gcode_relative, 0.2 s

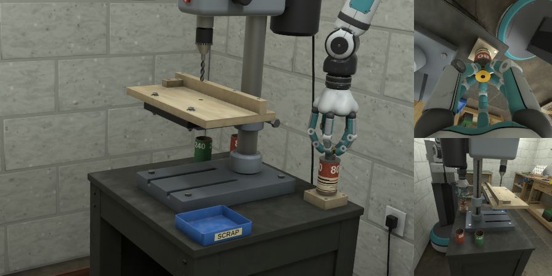R 450 111 141, 0 0 -100, -76 65 0, 23, tips 0 -20 146, 19 -7 146, 12 16 146, -11 15 146, -20 -6 146. Camera -207 1484 575, 58 -77 -28, -79 -61 5

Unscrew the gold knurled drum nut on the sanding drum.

G91 G1 X0.0 Y0.0 Z0.0 A0.1 B0.2 C22.8 S8.5
M100 (thumb) 0.0 -4.7 3.3
M100 (index) 5.9 0.3 3.8
M100 (middle) 5.1 5.8 3.0
M100 (ring) -5.5 5.2 3.9
M100 (little) -6.9 -2.3 3.7
